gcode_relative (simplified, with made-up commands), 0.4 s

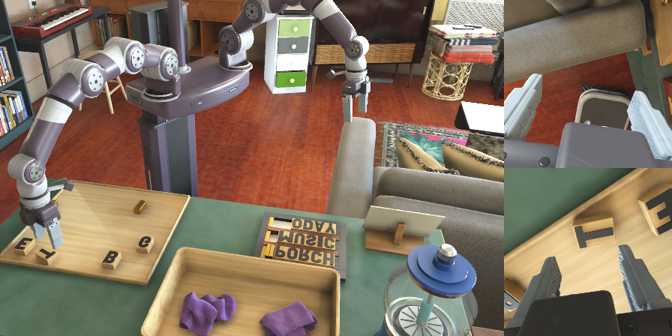R 174 -704 81, 1 1 -100, -99 -14 -1, 64. L 569 233 258, 15 0 -99, 0 -100 0, 94. Base. Camera 1155 -1052 895, -53 66 -54, 77 64 3

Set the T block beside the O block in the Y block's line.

T1 G91 G1 X-8.2 Y-11.7 Z-11.9 A0.3 B-0.1 C1.6 S63.6
